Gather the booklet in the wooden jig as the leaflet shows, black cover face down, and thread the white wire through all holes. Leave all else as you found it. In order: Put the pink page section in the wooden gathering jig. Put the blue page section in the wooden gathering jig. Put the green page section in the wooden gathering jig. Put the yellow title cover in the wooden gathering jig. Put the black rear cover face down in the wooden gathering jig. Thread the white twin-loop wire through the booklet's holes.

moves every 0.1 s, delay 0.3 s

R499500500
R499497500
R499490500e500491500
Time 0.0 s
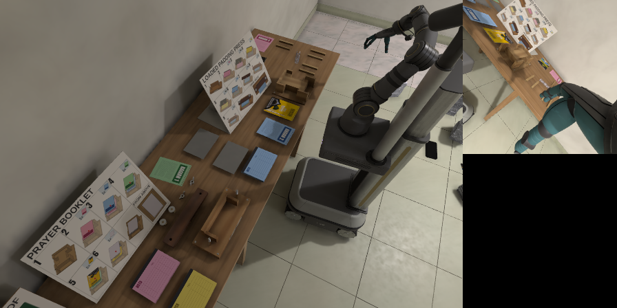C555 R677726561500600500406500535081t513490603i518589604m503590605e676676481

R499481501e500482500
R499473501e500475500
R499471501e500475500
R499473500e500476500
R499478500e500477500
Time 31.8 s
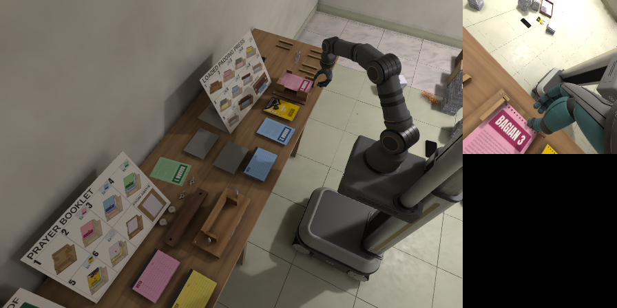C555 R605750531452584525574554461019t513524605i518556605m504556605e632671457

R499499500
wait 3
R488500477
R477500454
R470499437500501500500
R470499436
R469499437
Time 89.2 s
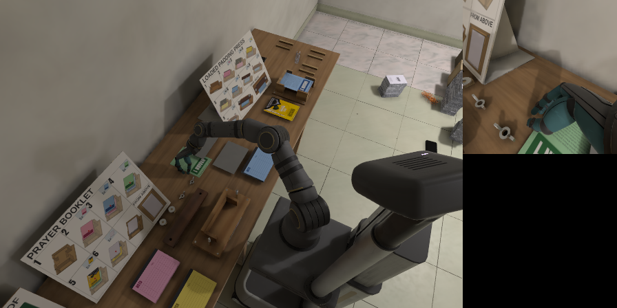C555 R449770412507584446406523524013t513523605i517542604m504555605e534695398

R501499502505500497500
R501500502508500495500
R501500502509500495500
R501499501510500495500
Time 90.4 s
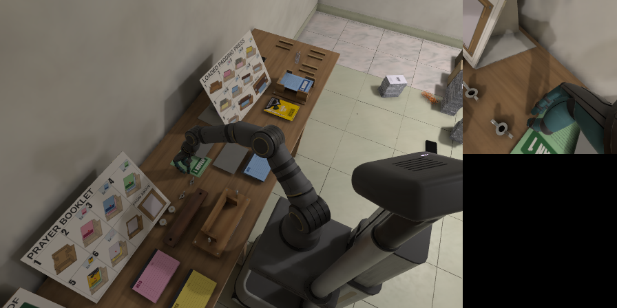C555 R450771413521594473410529531012t513523605i517542604m504555605e528685389

hold
hold
R502501503505500497500
R501502502511500495500
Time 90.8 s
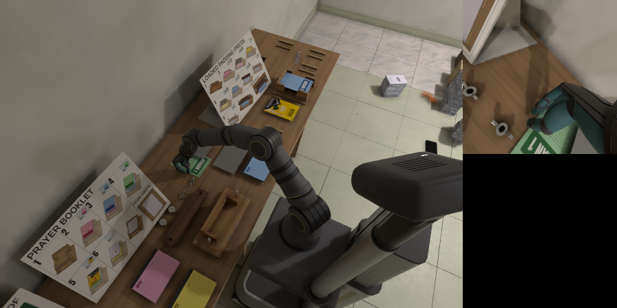C555 R450771413524595479411530533012t513523605i517542604m505555605e525683385

R500502501514500493500
R500502501515501492500
R501502501515501492500
R501501501515501492500
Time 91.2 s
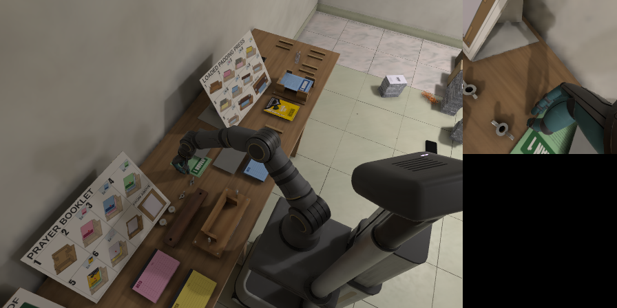C555 R450771413526595484411530535012t513523605i517542604m505555605e524682383

R501501502514500492500
R501500502514500492500
R501500503510501495500
hold
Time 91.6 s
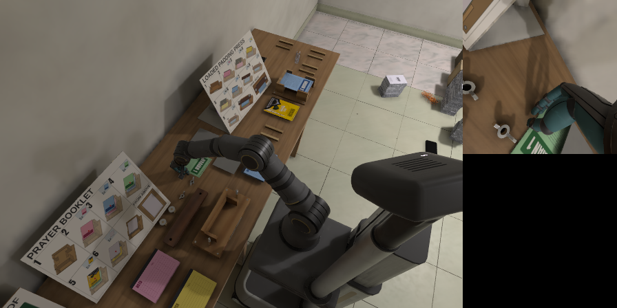C555 R449771412536593504415532542012t513523605i517542604m505555605e518680374

hold
hold
R500496500497496502500
R499492497492490505500
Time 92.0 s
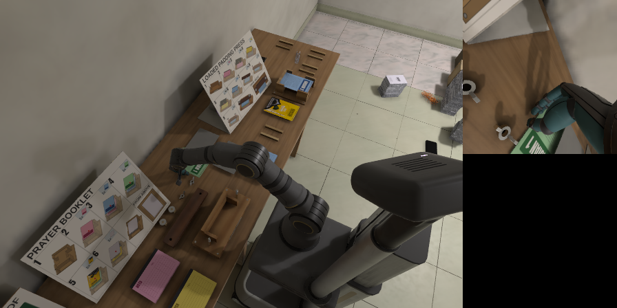C555 R449772412541590513416532545012t513523605i517542604m505555605e514680369

R499489496487480510500
R500487499485472513500
R502488504485466515500
R502490506486464515500
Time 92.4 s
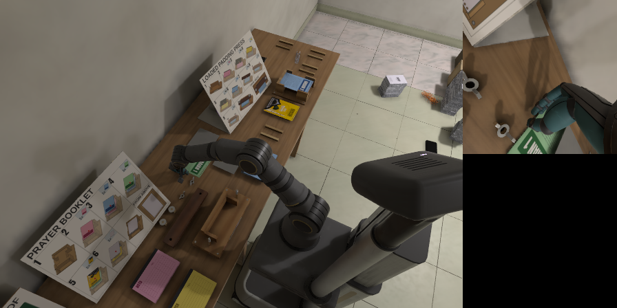C555 R449771411538592512414531539012t513523605i517542604m504555605e516679370

R502495508487462515500
R502497508489461516500e532543548
R503499510489461516500
R503499510490462516500
